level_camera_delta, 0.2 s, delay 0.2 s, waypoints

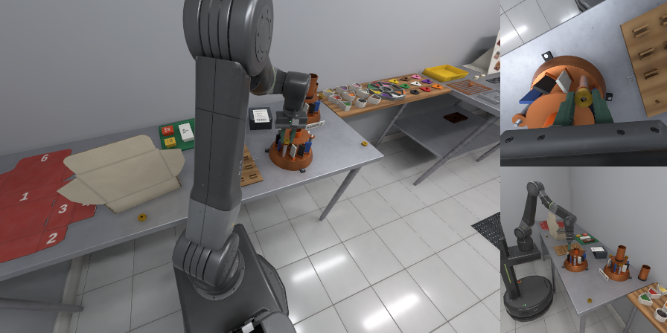R 149 496 567, 0 100 0, -100 0 0, 26. Base. Head -26 49. Camera 636, 0 76 65, 100 0 0

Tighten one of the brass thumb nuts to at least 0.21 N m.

R500500498500500500508
